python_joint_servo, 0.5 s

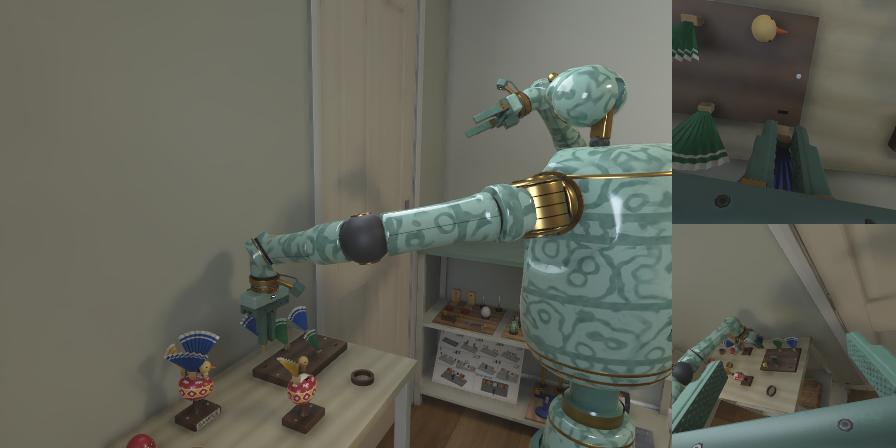R joints 96 46 -41 121 -113 84 23, 421 -89 570, 52 75 -41, 67 -66 -34, 110. L joints 78 59 -88 54 116 -88 36, 505 552 97, 2 0 -100, -27 96 0, 14. Torso joints 390. Base. Camera -371 1037 585, 76 -61 -22, -62 -78 -1
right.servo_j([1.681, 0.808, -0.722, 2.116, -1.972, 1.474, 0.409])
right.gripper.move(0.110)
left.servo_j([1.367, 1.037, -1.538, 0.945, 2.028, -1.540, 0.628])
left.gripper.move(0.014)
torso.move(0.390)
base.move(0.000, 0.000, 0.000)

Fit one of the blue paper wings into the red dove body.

right.servo_j([1.683, 0.808, -0.722, 2.116, -1.972, 1.475, 0.410])
left.servo_j([1.371, 1.207, -1.431, 1.198, 2.054, -1.725, -0.064])
left.gripper.move(0.000)
